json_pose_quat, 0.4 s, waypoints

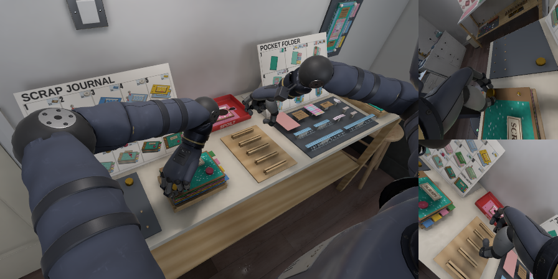R 488 -215 172, 0 0 -100, 96 26 0, 24, tips 17 20 106, 17 74 108, 7 44 74, -10 40 66, -22 39 60. L 440 83 80, -1 1 -100, 48 -88 -1, 18, tips 15 -30 124, 23 -63 125, 6 -62 124, -10 -43 56, -22 -41 51. Base. Camera 106 206 598, 61 -39 -69, -50 -86 6
{"right": {"position": [0.488, -0.215, 0.172], "rotation": [0.001, -0.607, -0.794, 0.002], "gripper": 0.024, "thumb": [0.017, 0.020, 0.106], "index": [0.017, 0.074, 0.108], "middle": [0.007, 0.044, 0.074], "ring": [-0.010, 0.040, 0.066], "little": [-0.022, 0.039, 0.060]}, "left": {"position": [0.440, 0.083, 0.080], "rotation": [0.004, -0.969, -0.247, 0.003], "gripper": 0.018, "thumb": [0.015, -0.030, 0.124], "index": [0.023, -0.063, 0.125], "middle": [0.006, -0.062, 0.124], "ring": [-0.010, -0.043, 0.056], "little": [-0.022, -0.041, 0.051]}, "base": [0.000, 0.000, 0.000]}

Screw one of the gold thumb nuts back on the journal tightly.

{"right": {"index": [0.017, 0.074, 0.107], "little": [-0.021, 0.039, 0.060]}, "left": {"position": [0.441, 0.086, 0.081], "rotation": [0.002, -0.872, -0.489, 0.000], "gripper": 0.023, "thumb": [0.014, -0.028, 0.125], "index": [0.023, -0.066, 0.125], "middle": [0.006, -0.065, 0.125]}}
